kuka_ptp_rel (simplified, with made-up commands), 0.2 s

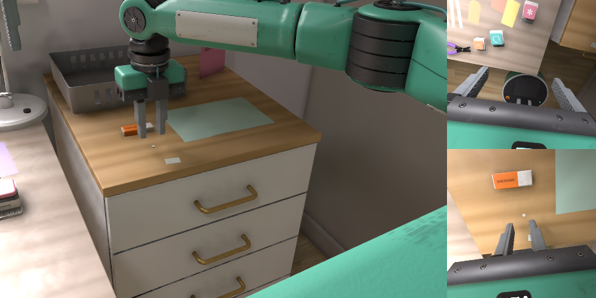R joints 86 10 -90 46 88 -86 36, 784 -105 45, -1 1 -100, -2 -100 0, 26. L joints 110 29 -96 77 106 -97 48, 673 169 270, 0 0 -100, 0 -100 0, 110. Torso joints 548. Camera 126 163 442, 71 -46 -52, -51 -86 6

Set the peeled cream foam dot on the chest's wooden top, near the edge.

R: PTP_REL {A1 -0.26, A2 -0.18, A3 -0.01, A4 -0.35, A5 -0.14, A6 0.20, A7 -0.16}
L: PTP_REL {A1 -0.02, A2 0.03, A3 0.00, A4 -0.03, A5 -0.01, A6 0.01, A7 -0.05}
